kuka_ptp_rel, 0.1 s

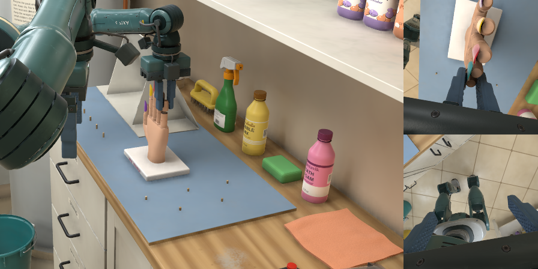R joints 133 45 -86 127 -45 97 -94, 252 -140 349, 0 0 -100, 0 -100 0, 110. L joints 84 69 -73 105 -90 101 -34, 433 355 194, 2 0 -100, 94 35 2, 18. Torso joints 450. Base. Camera 318 -960 735, 14 89 -42, 99 -12 7

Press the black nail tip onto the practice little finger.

R: PTP_REL {A1 -0.04, A2 0.01, A3 -0.03, A4 -0.05, A5 -0.04, A6 0.02, A7 -0.06}
L: PTP_REL {A1 -0.39, A2 0.01, A3 -0.16, A4 0.03, A5 -0.26, A6 -0.46, A7 -0.02}
L: GRIP(0.0)
